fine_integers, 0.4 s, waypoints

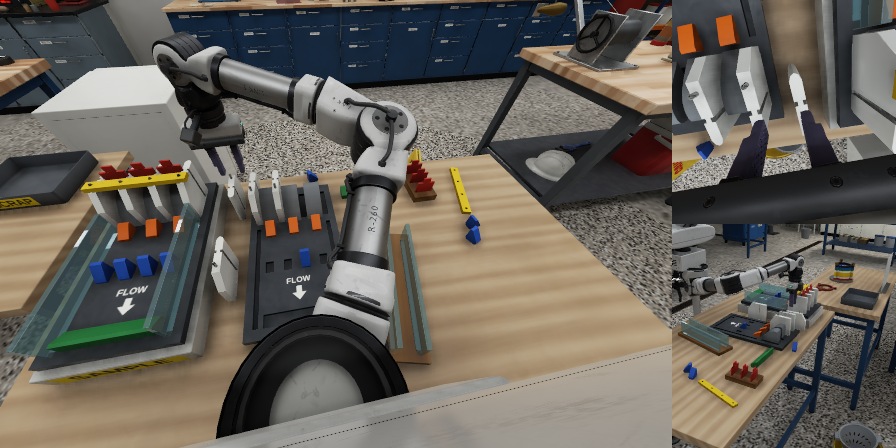R 737 158 160, 0 0 -100, -4 100 0, 36. Base. Head -10 52. Camera 244 -14 508, 61 -11 -78, -18 -98 0
73670,15809,16019,-689,31387,-23,3568,0,0,0,-1822,8991

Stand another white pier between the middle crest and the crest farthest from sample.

75066,18182,14550,-1052,31364,99,3575,4,-3,1,-1817,8990
